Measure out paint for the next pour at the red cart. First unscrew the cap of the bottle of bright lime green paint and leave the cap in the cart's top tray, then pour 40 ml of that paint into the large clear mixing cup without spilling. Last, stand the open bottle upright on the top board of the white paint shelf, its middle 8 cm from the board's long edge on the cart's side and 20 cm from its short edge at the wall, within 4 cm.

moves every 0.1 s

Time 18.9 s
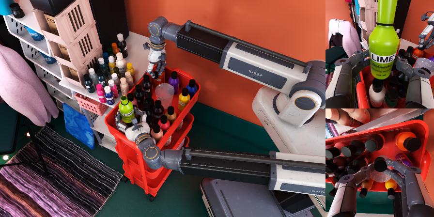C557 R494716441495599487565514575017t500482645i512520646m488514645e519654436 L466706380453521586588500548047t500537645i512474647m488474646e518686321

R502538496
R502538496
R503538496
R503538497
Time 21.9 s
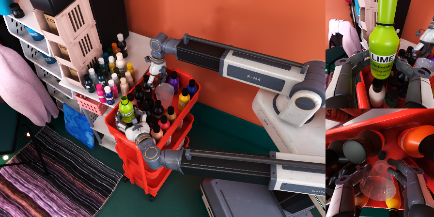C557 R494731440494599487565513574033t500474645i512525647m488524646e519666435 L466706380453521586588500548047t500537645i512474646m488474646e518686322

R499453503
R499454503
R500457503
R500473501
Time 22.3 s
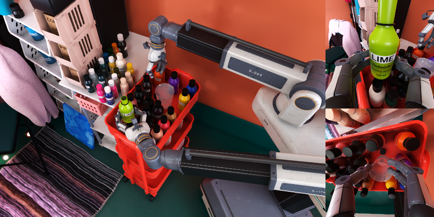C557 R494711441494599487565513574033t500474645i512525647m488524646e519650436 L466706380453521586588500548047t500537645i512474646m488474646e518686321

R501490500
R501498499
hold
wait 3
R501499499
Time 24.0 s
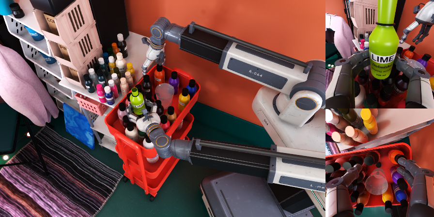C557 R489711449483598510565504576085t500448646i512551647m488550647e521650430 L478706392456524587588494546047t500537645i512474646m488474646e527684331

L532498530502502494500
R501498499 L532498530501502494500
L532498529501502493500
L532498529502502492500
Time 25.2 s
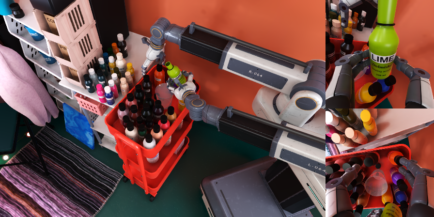C557 R489711449482598511565503576089t500446646i512552647m488552647e521650430 L520706428474532591579453539047t500537645i512474647m488474646e555680358

L517500504504501476500
L513501502504500477500
L510501501504500482500
L508501500503500486500
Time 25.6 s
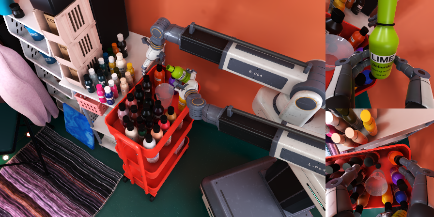C557 R489711449482598511565503576089t500446646i512552647m488552647e521650430 L526707430485534593559428536047t500537645i512473647m488473646e554680359

L506501500502500487500
L505500500502501489500
L503500500501501493500
hold
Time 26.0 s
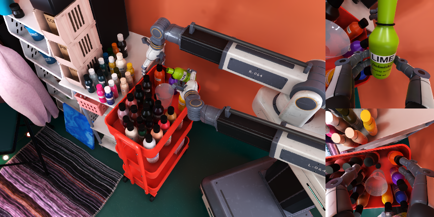C557 R489711449482598511565503576089t500446646i512552647m488552647e521650430 L528708430491534594547419534047t500537645i512473647m488473646e552681359

L501498499
hold
hold
hold
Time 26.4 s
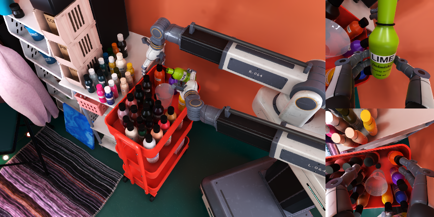C557 R489711449482598511565503576089t500446646i512552647m488552647e521650430 L528708430491534594547418534047t500537645i512473647m488473646e552681359

hold
L505497499503500488500
L508496500505500475500
L506496500505500472500
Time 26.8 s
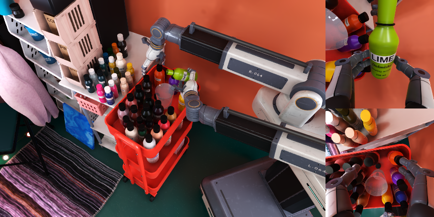C557 R489711449482598511565503576089t500446646i512552647m488552647e521650430 L530708430497532595531410531047t500537645i512473647m488473646e551682358

L504497499504500475500
L502497499503500479500
L501497499503500484500
L500497500502500491500
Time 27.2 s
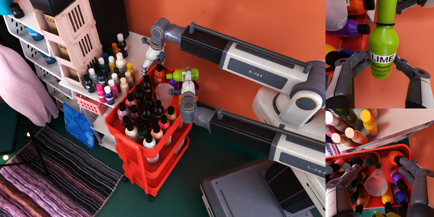C557 R489711449482598511565503576089t500446646i512552647m488552647e521650430 L530707430506527596501404527047t500537645i512473647m488473646e546684358

hold
L501498499
hold
hold
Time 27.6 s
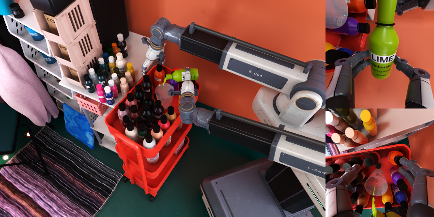C557 R489711449482598511565503576089t500446646i512552647m488552647e521650430 L530707430507526596498403526047t500537645i512473647m488473646e546684358

hold
hold
hold
hold
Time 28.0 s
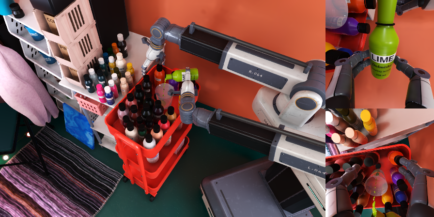C557 R489711449482598511565503576089t500446646i512552647m488552647e521650430 L530707430507526596498403526047t500537645i512473647m488473646e546684358

hold
hold
hold
hold
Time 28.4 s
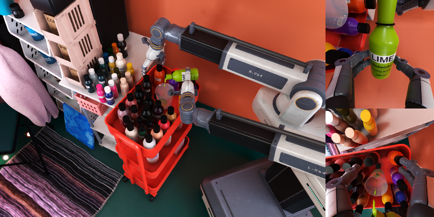C557 R489711449482598511565503576089t500446646i512552647m488552647e521650430 L530707430507526596498403526047t500537645i512473647m488473646e546684358

hold
hold
hold
hold
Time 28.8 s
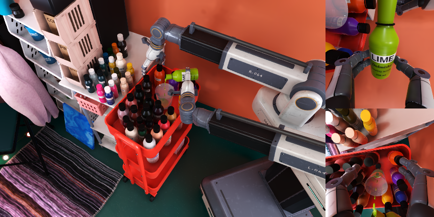C557 R489711449482598511565503576089t500446646i512552647m488552647e521650430 L530707430507526596498403526047t500537645i512473647m488473646e546684358

hold
L501498499500500499500
hold
hold
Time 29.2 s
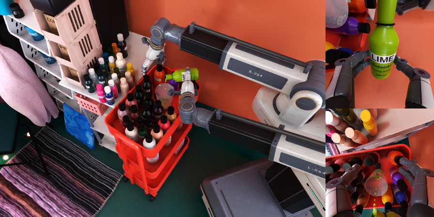C557 R489711449482598511565503576089t500446646i512552647m488552647e521650430 L530707430507526596497404526047t500537645i512473647m488473646e546684358

hold
hold
hold
hold
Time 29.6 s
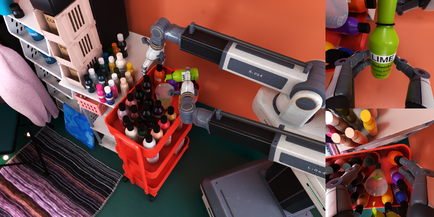C557 R489711449482598511565503576089t500446646i512552647m488552647e521650430 L530707430507526596497404526047t500537645i512473647m488473646e546684358

hold
L501498500501500498500
L500498500501500497500
L500498499
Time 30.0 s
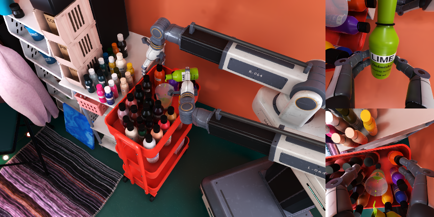C557 R489711449482598511565503576089t500446646i512552647m488552647e521650430 L530707430508525596495403526047t500537645i512473647m488473646e545684358

L501498499500500499500
L501498499
hold
hold
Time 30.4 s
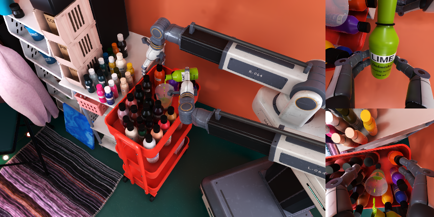C557 R489711449482598511565503576089t500446646i512552647m488552647e521650430 L530707430508525596494404526047t500537645i512473647m488473646e545684358

hold
hold
hold
hold
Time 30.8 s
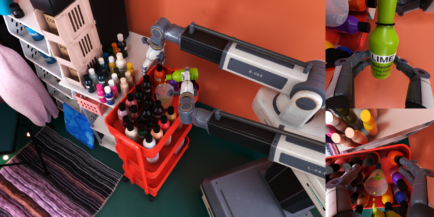C557 R489711449482598511565503576089t500446646i512552647m488552647e521650430 L530707430508525596494404526047t500537645i512473647m488473646e545684358

hold
hold
hold
L501498499501500499500
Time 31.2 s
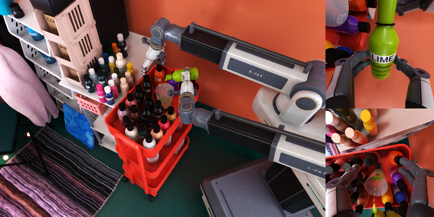C557 R489711449482598511565503576089t500446646i512552647m488552647e521650430 L530707430508525596494404526047t500537645i512473647m488473646e545684358

hold
L501498499500500499500
hold
hold
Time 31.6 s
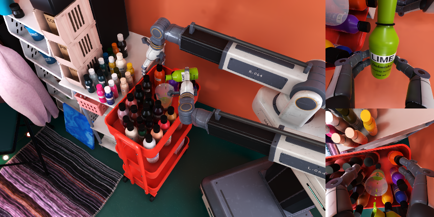C557 R489711449482598511565503576089t500446646i512552647m488552647e521650430 L530707430508525597492404525047t500537645i512473647m488473646e545684358

hold
hold
hold
L501498500500500501500
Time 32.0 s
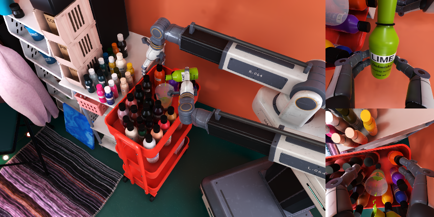C557 R489711449482598511565503576089t500446646i512552647m488552647e521650430 L530707430508525597492404525047t500537645i512473647m488473646e545684358

L501499500499500511500
L502500499497500521500
L501500499495500526500
L499500499495500527500
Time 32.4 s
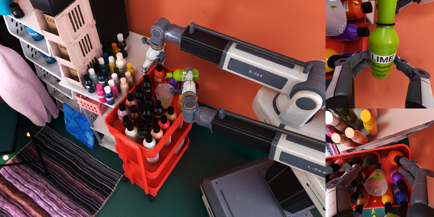C557 R489711449482598511565503576089t500446646i512552647m488552647e521650430 L530707430502530595517406529047t500537645i512473647m488473646e549682358

L497500499496500527500
L495500498496500524500
L497499498497500515500
hold
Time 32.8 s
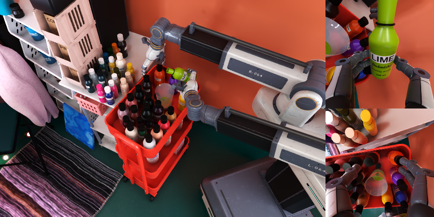C557 R489711449482598511565503576089t500446646i512552647m488552647e521650430 L528708430491534594547418534047t500537645i512473647m488473646e553681358

L501499500
hold
hold
L501498499
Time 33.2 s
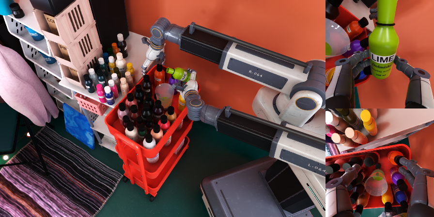C557 R489711449482598511565503576089t500446646i512552647m488552647e521650430 L528708430491534594547419534047t500537645i512473647m488473646e553681359

hold
L501498498
hold
hold
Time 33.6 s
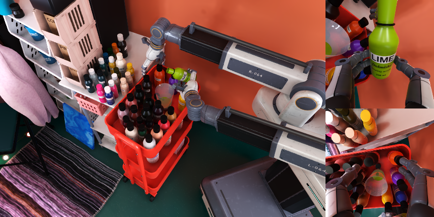C557 R489711449482598511565503576089t500446646i512552647m488552647e521650430 L528708430491534594547418534047t500537645i512473647m488473646e553681358

hold
hold
hold
hold
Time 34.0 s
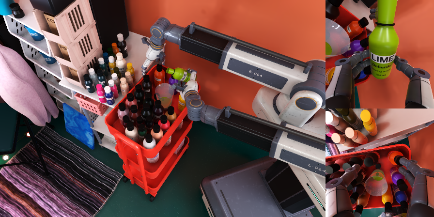C557 R489711449482598511565503576089t500446646i512552647m488552647e521650430 L528708430491534594547418534047t500537645i512473647m488473646e553681358

hold
hold
hold
hold
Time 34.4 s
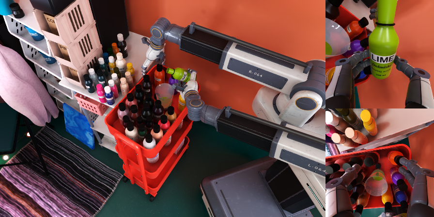C557 R489711449482598511565503576089t500446646i512552647m488552647e521650430 L528708430491534594547418534047t500537645i512473647m488473646e553681358

hold
hold
hold
R507490498499495501500t500506500i500496500m500495500
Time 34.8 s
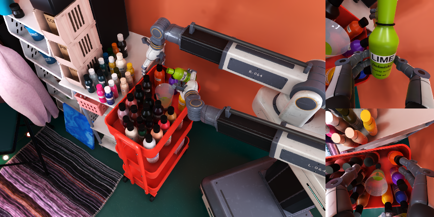C557 R489711449482598511565503576089t500446646i512552647m488552647e521650430 L528708430491534594547418534047t500537645i512473647m488473646e553681358

R513480497498489501500
R521471497497482502500
R525464495497477503500t500501500i500499500
R529460493497473504500t500509500i500492500m500492500
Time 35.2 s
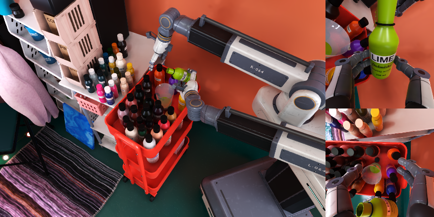C557 R496700448478597502544508589080t500451646i512549647m488548647e531641432 L528708430491534594547418534047t500537645i512473647m488473646e553681358

R532460491498469506500t500498500i500499500m500498500 L500498499500500502500
R534462488499465509500t500509500i500491500m500491500 L495496499498500512500
R536464485500463511500t500497500i500502500m500503500 L491494498497499522500
R536469483501462514500 L488494497496499526500
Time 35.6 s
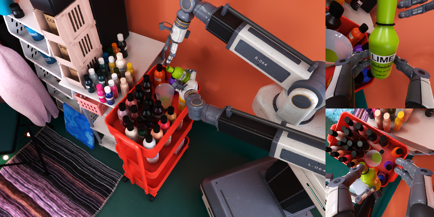C557 R510684442468594487494512599068t500457646i512543647m488542647e549630434 L526707430485534593560428536047t500537645i512473647m488473646e554680358

R535476482503462515500 L487495497495500526500
R529483484504467514500 L487495497495500527500
R521488487503476512500 L488496496496500527500
R511493492501487507500 L490497497496500527500
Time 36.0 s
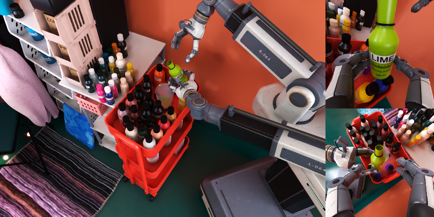C557 R522676436459587474448501585077t500453646i512547647m488546647e564628433 L519706429472531591583460539047t500537645i512474647m488473646e555680359

L491497497496499526500
R501499499500499500500 L493497498496499526500
R500501499 L494497498496500524500
R497507497 L497498498498500515500
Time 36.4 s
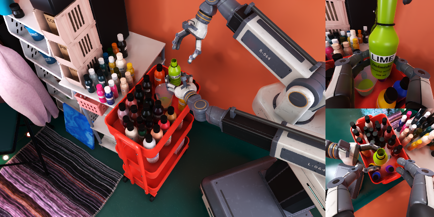C557 R523676435458586472444500583077t500453646i512547647m488546647e565628434 L516705428462524589591497540047t500537645i512474647m488473646e558683359

R494515494
R491524492
R489528491
R489526491
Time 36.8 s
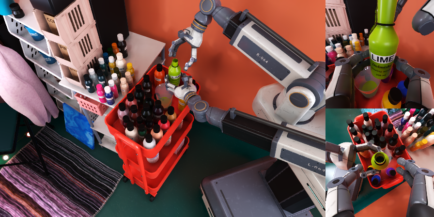C557 R519686432458586472444500583077t500453646i512547647m488547647e562636432 L515705428460522589591501540047t500537645i512474647m488474646e558684359

R491521492
R494516494
R496511496
R498505498
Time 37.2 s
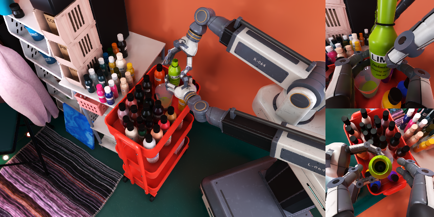C557 R515694430458586472444500583077t500453646i512547647m488547647e560642430 L515705428460522589591501540047t500537645i512474647m488474646e558684359

R500501498
hold
hold
hold
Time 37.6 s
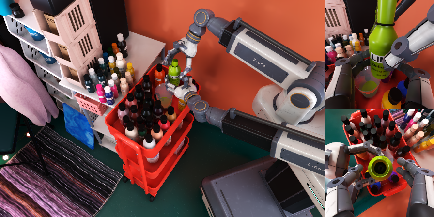C557 R515694429458586472444500583077t500453646i512547647m488547647e559643429 L515705428460522589591501540047t500537645i512474647m488474646e558684359

Rt500505500i500496500m500495500
hold
Ri500496500m500495500
Rt500504500i500496500m500495500
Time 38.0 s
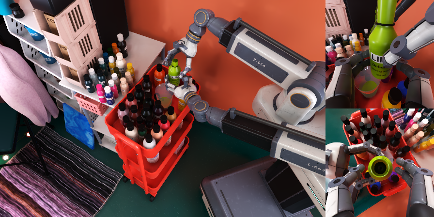C557 R515694429458586472444500583069t500457646i512544647m488542647e559643429 L515705428460522589591501540047t500537645i512474647m488474646e558684359

Rt500504500i500496500m500495500
Rt500504500i500495500m500495500
Rt500504500i500495500m500495500
Rt500505500i500495500m500495500
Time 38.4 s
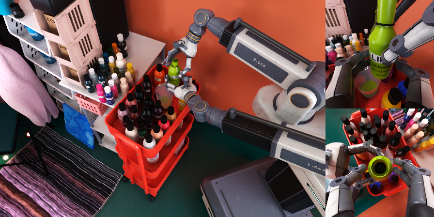C557 R515694430458586472444500583059t500461646i512539647m488537647e559643429 L515705428460522589591501540047t500537645i512474647m488474646e558684359

Rt500505500i500495500m500495500
Rt500506500i500495500m500495500
Rt500506500i500494500m500499500
Rt500506500i500494500
